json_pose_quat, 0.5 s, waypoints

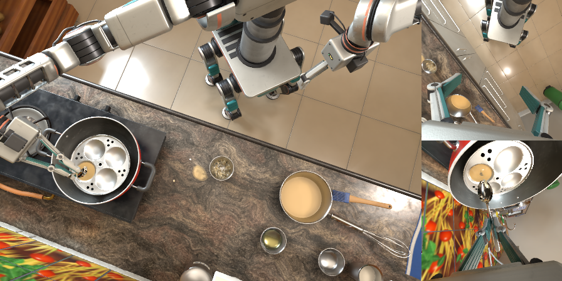R 363 -805 292, 73 43 -53, -50 86 0, 8. L 414 -65 290, 0 0 -100, 0 100 0, 144. Camera 588 -495 1068, -18 7 -98, 43 90 -1
{"right": {"position": [0.363, -0.805, 0.292], "rotation": [0.469, -0.228, 0.844, 0.128], "gripper": 0.008}, "left": {"position": [0.414, -0.065, 0.290], "rotation": [0.001, 0.002, -1.000, 0.001], "gripper": 0.144}}

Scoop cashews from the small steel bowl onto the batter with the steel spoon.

{"right": {"position": [0.322, -0.828, 0.303], "rotation": [0.642, -0.194, 0.721, 0.175], "gripper": 0.006}}
